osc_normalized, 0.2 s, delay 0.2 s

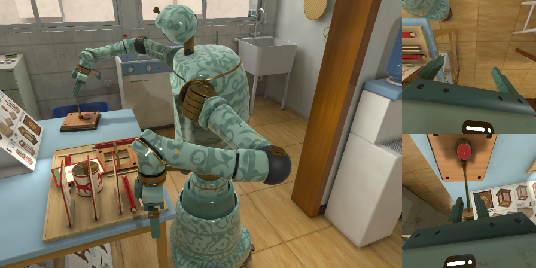R 663 -457 187, 46 12 -88, -28 96 -1, 28. L 239 486 176, 1 -1 -100, 0 100 -1, 110. Base. Camera 208 1031 717, -14 -87 -48, -99 15 2

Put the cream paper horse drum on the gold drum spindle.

[-0.025, 0.102, 0.176, -0.013, 0.010, 0.055, 0.31, 0.000, 0.000, 0.000, 0.000, 0.000, 0.000, -1.00, 0.000, 0.000, 0.000]
